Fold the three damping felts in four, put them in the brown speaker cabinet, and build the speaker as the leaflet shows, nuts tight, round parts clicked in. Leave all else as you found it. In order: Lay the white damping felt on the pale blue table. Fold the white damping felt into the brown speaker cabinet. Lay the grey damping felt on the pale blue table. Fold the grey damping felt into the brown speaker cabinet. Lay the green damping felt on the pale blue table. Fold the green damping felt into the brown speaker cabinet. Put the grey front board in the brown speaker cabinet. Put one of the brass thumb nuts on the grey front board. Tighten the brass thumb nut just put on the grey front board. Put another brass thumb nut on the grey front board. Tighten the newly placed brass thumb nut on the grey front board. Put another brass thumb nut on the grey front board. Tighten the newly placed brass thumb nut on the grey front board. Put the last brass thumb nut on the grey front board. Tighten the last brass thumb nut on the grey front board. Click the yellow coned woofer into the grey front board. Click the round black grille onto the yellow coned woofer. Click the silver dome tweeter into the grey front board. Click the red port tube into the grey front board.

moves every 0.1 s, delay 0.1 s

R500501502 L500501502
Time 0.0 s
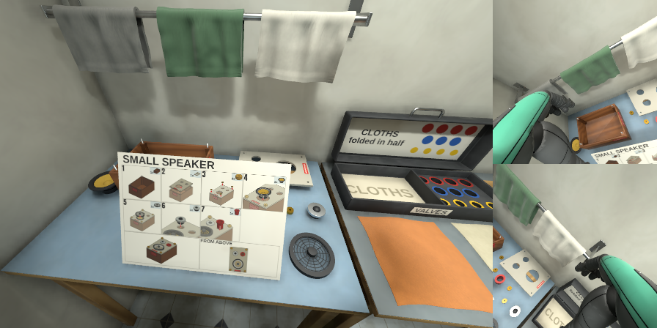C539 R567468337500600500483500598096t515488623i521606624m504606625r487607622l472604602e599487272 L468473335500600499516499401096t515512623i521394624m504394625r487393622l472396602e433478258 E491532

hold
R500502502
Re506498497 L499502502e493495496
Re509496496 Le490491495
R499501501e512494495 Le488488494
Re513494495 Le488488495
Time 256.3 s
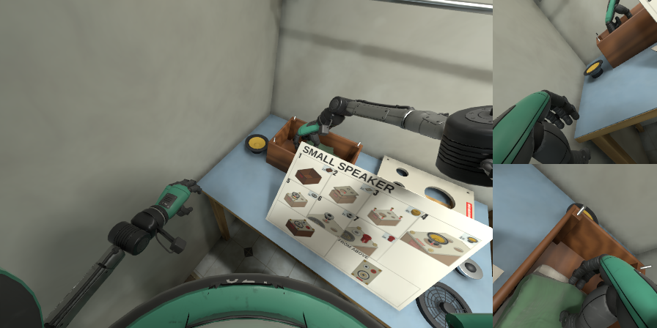C552 R562638378518598487421522557041t515519624i523574625m507575625r490541566l478540559e588551299 L459639320515591538467541415046t515483624i521423625m504423625r487423621l473421609e409592206 E500550

R498491501502500502500
R498487502502500503500
R498485502502500504500
R498484501502500504500
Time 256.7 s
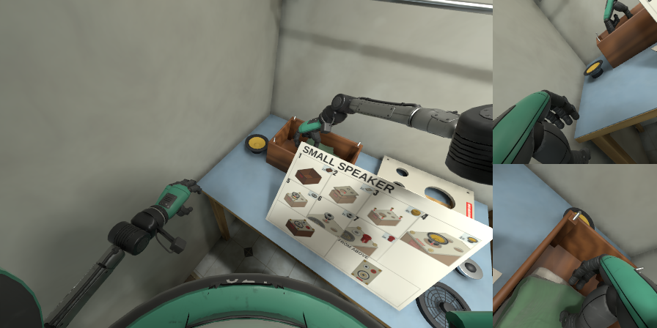C552 R561634379515598489420519557041t515519624i523574625m507575625r490541566l478540559e591549299 L459639320515591538467541415046t515483624i521423625m504423625r487423621l473421609e409592206 E500550

R500482499503501504500
R504479497503501503500
R508476493502502503500
R511474491502502503500
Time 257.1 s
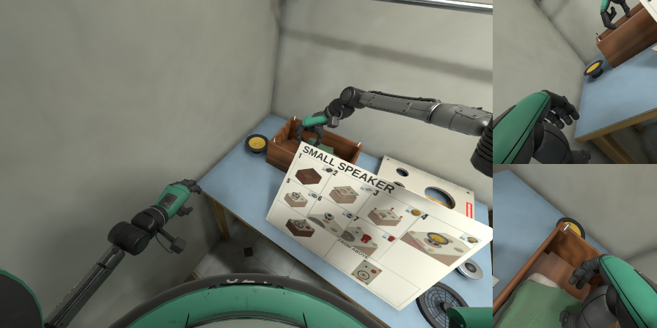C553 R562626378510599493420512559041t515519624i523574625m507575625r490541566l478540559e598545295 L459639320515591538467541415046t515483624i521423625m504423625r487423621l473421609e409592206 E500550

R513472490502503503500
R513472489502503503500e525484479
R513471489502503503500
R513472489501502503500
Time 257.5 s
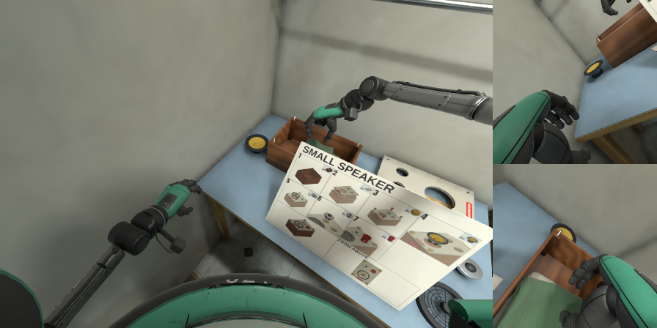C552 R567614374505600497422506562041t515519624i523574625m507575625r490541566l478540559e608539288 L459639320515591538467541415046t515483624i521423625m504423625r487423621l473421609e409592206 E500550

R513473490501502503500
R512475491501502502500
R509481493501502502500
R505488495
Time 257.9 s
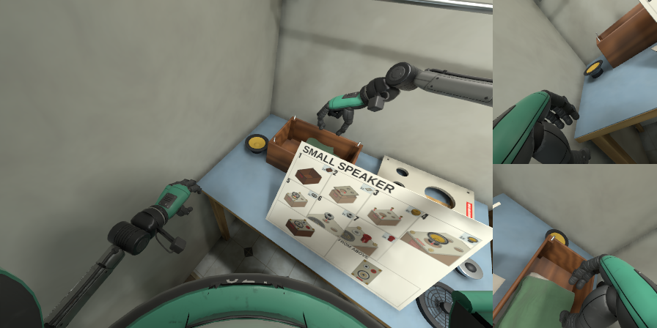C553 R572602370501600499424501565041t515519624i523574625m507575625r490541566l478540559e615535280 L459639320515591538467541415046t515483624i521423625m504423625r487423621l473421609e409592206 E500550

R501495498
R499499501500500500500
hold
hold
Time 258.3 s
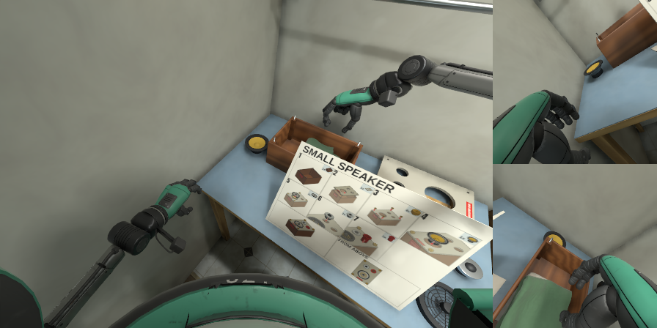C553 R574598368500600500424500565041t515519624i523574625m507575625r490541566l478540559e617534277 L459639320515591538467541415046t515483624i521423625m504423625r487423621l473421609e409592206 E500550

R499506502501500499500t500503500i500498500m500497500
R499511504502499498500t500508500i500492500m500492500
R499518507503498497500t500503500i500499500m500499500
R500524509505497496500t500512498i500495499m500495499r500500499l501500499
R500528511506497495500t500503500i500496500m500496500r500499501l501499501e496506505
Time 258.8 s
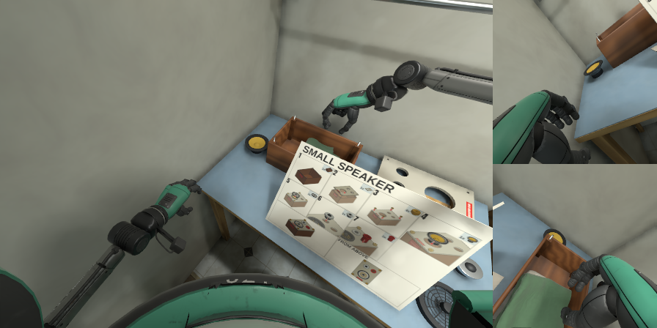C552 R574602370502600502423500564031t515524624i523569625m507570625r490541566l478540559e616535278 L459638320514591538467541415046t515483624i521423625m504423625r487423621l473421609e409592206 E500550

R500530511507497494500t500503500i500496500
R500530512507497494500t500500501i500497501m500497501r500500501l500500501
R500531510506497495500t500508498i500497499m500496498r500500499l500500499
R500528510505497496500t500501500i500499500m500499500r500500499l500500499
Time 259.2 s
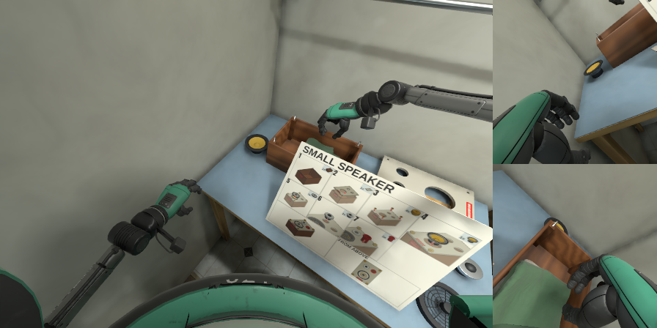C553 R575614374509599512421500561022t515528624i523566625m507566625r490540566l479539560e614538282 L459639320515591538467541415046t515483624i521423625m504423625r487423621l473421609e409592206 E500550

R499526508505498496500
R499523505r500500501l500500501
R499521503502500498500
R500520503
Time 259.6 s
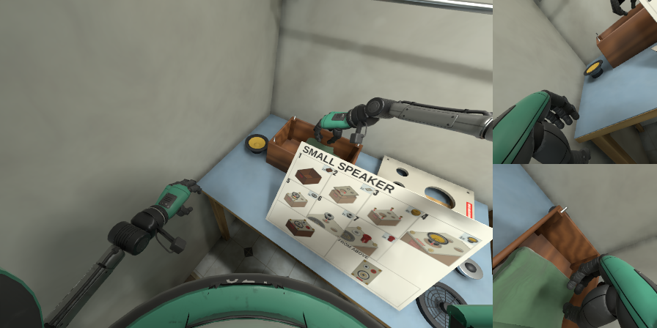C553 R576624378514597518419500559020t515530624i524565625m507565625r490540566l479539559e611543284 L459639320515591538467541415046t515483624i521423625m504423625r487423621l473421609e409592206 E500550

R500519503501500499500
R499519503
R499518502501500499500
R499514502
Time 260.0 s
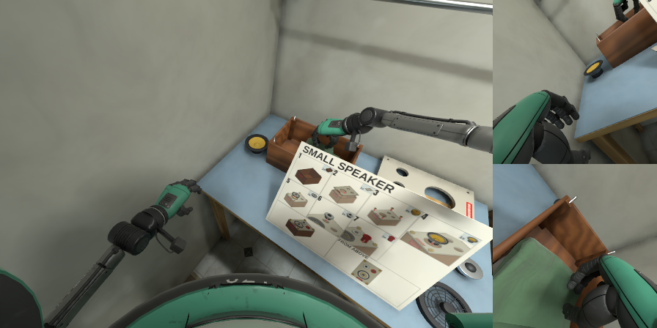C552 R576632379515597520419501559020t515530624i524565625m507565625r490540566l479539560e608548286 L459639320515591538467541415046t515483624i521423625m504423625r487423621l473421609e409592206 E500550

R499509501501500500500
R499505501
hold
hold
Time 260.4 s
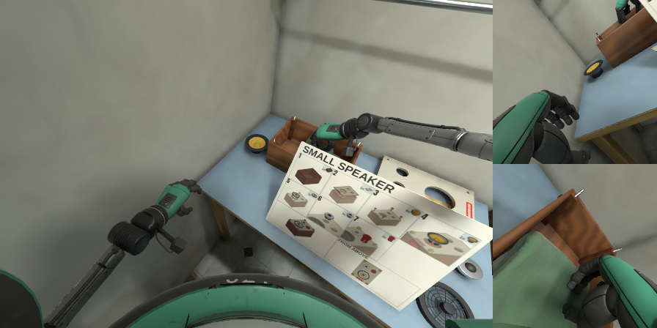C553 R576636379515597521419500559020t515530624i524565625m507565625r490540566l479539560e607550286 L459639320515591538467541415046t515483624i521423625m504423625r487423621l473421609e409592206 E500550

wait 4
R499502500
hold
R498503500
hold
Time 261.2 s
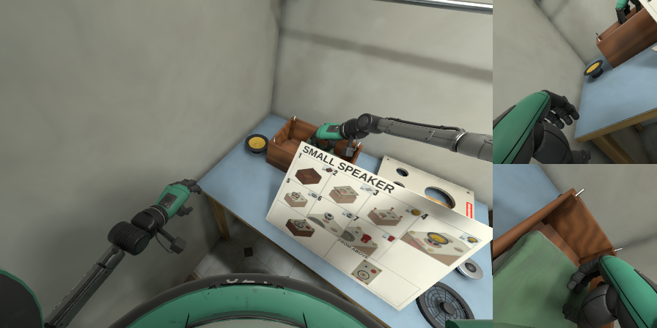C553 R577636380515597521419500559020t515530624i524565625m507565625r490540566l479539560e607551286 L459639320515591538467541415046t515483624i521423625m504423625r487423621l473421609e409592206 E500550

hold
R499502500
hold
R499503500
hold
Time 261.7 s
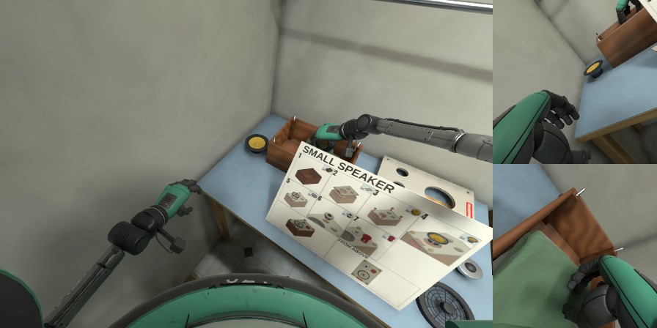C553 R576637379515597521419500559020t515530624i524565625m507565625r490540566l479539560e607551286 L459639320515591538467541415046t515483624i521423625m504423625r487423621l473421609e409592206 E500550

hold
R498502501
hold
hold
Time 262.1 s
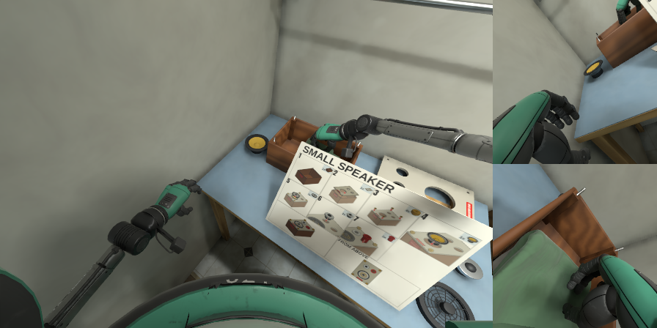C552 R576637380515597521419500559020t515530624i524565625m507565625r490540566l479539560e607551286 L459639320515591538467541415046t515483624i521423625m504423625r487423621l473421609e409592206 E500550

hold
Ri500499500
R499502500
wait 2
R498502500
R498503500
R499503500
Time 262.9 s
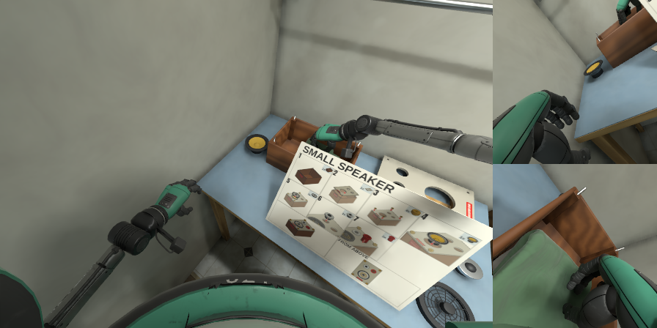C552 R576638380515597521419500559020t515530624i523564625m507565625r490540566l479539560e607552286 L459639320515591538467541415046t515483624i521423625m504423625r487423621l473421609e409592206 E500550

R501502498i501500500
R502502497
R502501497
R502501497
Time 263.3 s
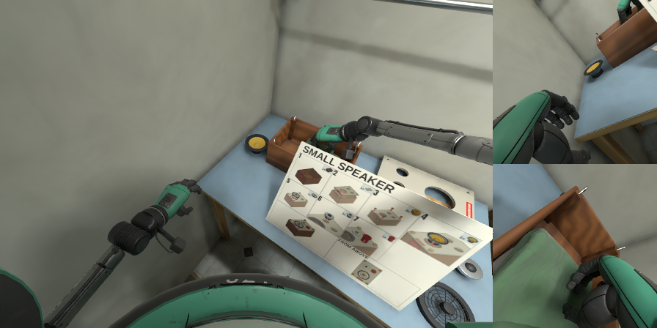C553 R577638379515597521419500559020t515530624i524564625m507565625r490540566l479539560e607552286 L459639320515591538467541415046t515483624i521423625m504423625r487423621l473421609e409592206 E500550

R502501496i499500500
R501502496
R502502497
R502503497
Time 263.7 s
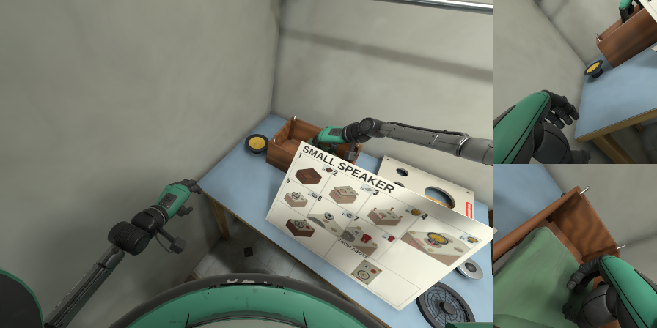C553 R578638377515597521419500559020t515530624i524565626m507565625r490540566l479539560e609551284 L459639320515591538467541415046t515483624i521423625m504423625r487423621l473421609e409592206 E500550

R502502496
R502502496i500499500
R502502497
R502503497
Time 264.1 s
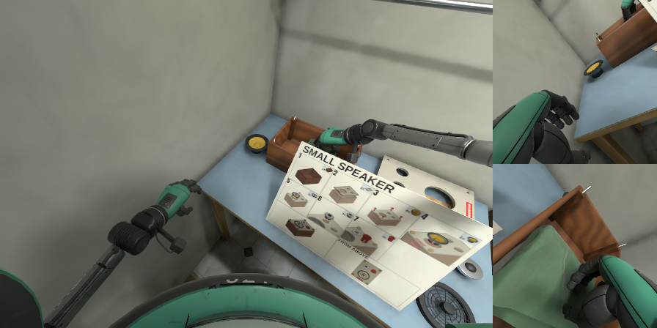C553 R580639376515597521419500559020t515530624i523565626m507565625r490540566l479539560e610551283 L459639320515591538467541415046t515483624i521423625m504423625r487423621l473421609e409592206 E500550

R502502496
hold
R500501499i500498499
hold
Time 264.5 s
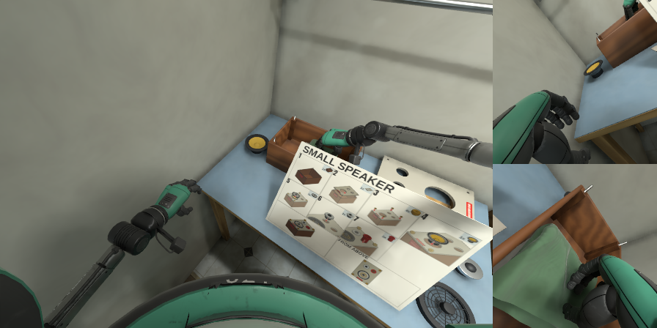C553 R581639374515597521419500559020t515530624i524565626m507565625r490540566l479539560e611551282 L459639320515591538467541415046t515483624i521423625m504423625r487423621l473421609e409592206 E500550

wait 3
R498499500
R498496499
R498492499499500500500i501500500
R498488499498500501500
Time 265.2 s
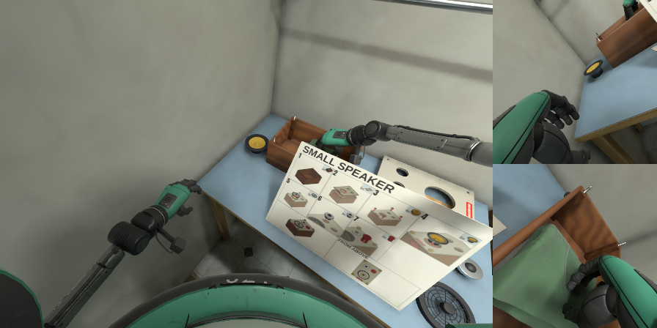C553 R581638374515597521419500559020t515530624i524564625m507565625r490540566l479539560e611551281 L459639320515591538467541415046t515483624i521423625m504423625r487423621l473421609e409592206 E500550

R498485500498500501500
R497484499498500502500i500501500
R497482499497500502500
R496479498497501502500
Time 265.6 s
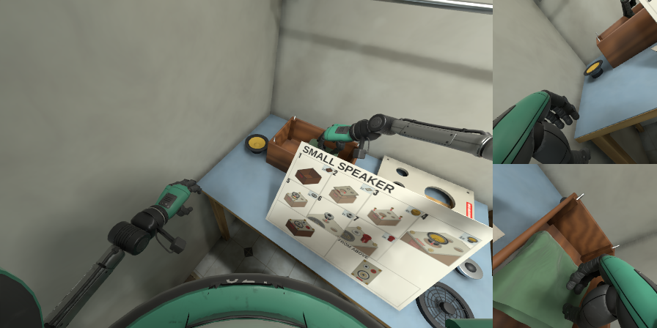C552 R581632373513597518419500559020t515530624i524564625m507565625r490540566l479539560e613548280 L459639320515591538467541415046t515483624i521423625m504423625r487423621l473421609e409592206 E500550

R496475497496503503500
R495472496496504503500
R495470495495504504500e507485494
R495470495495504504500
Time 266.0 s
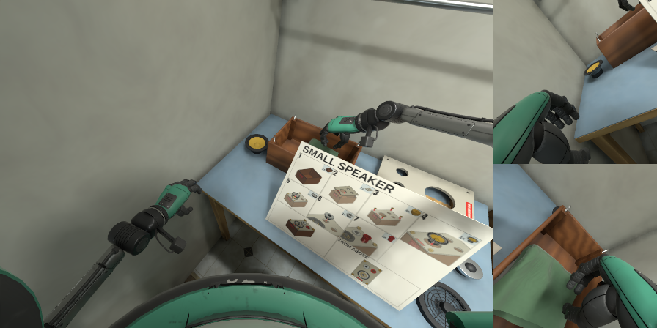C553 R580622372510599513421500561020t515530624i524564625m507565625r490540566l479539560e615544278 L459639320515591538467541415046t515483624i521423625m504423625r487423621l473421609e409592206 E500550

R495469495494504504500
R495469495494504504500
R494470495495504504500
R495473495495504504500
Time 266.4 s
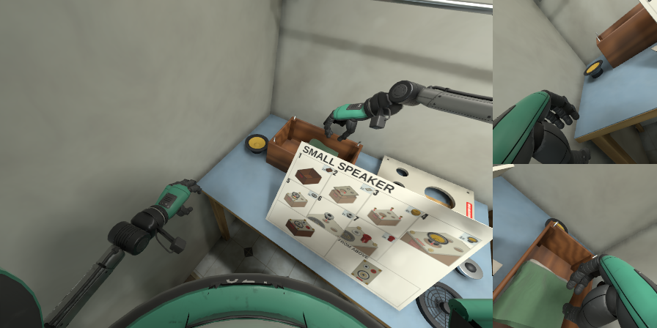C552 R578609369505600506424500566020t515530624i524564625m507565625r490540566l479539560e618538276 L459639320515591538467541415046t515483624i521423625m504423625r487423621l473421609e409592206 E500550

R496480497496503503500
R497487499498502502500
R498495500
R499499500499501500500
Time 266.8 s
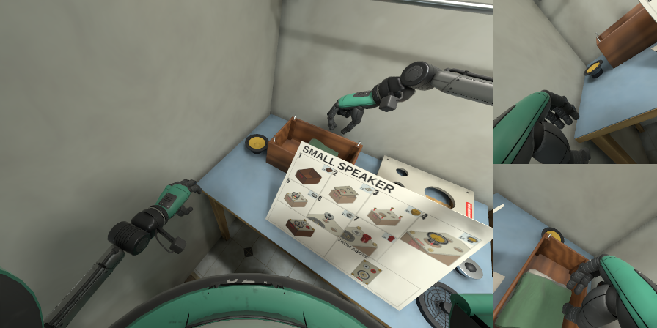C552 R576599367500600501427500569020t515530624i524564625m507565625r490540566l479539560e619536274 L459639320515591538467541415046t515483624i521423625m504423625r487423621l473421609e409592206 E500550

hold
hold
B500499501
B496495508
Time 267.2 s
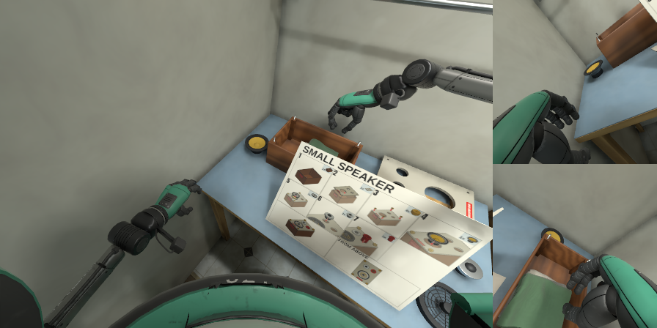C552 R576599367500600500428500569020t515530624i524564625m507565625r490540566l479539560e619536274 L459639320515591538467541415046t515483624i521423625m504423625r487423621l473421609e409592206 E500550

B490487522
B483478536
B480473543
B479473542
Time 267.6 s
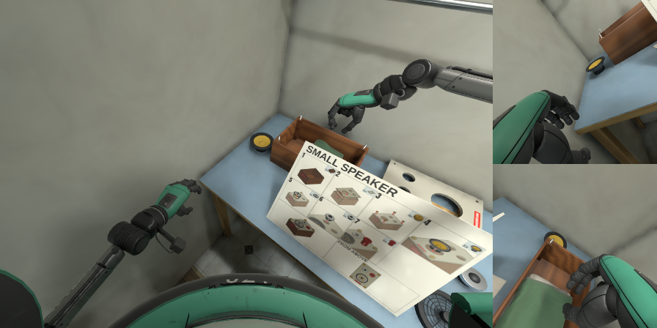C553 R577599366501600500428501569020t515530624i524564625m507565625r490540566l479539560e619536272 L460639320515591538467541415046t515483624i521423625m504423625r487423621l473421609e409592207 E500550

B483479534
B489488520
hold
hold
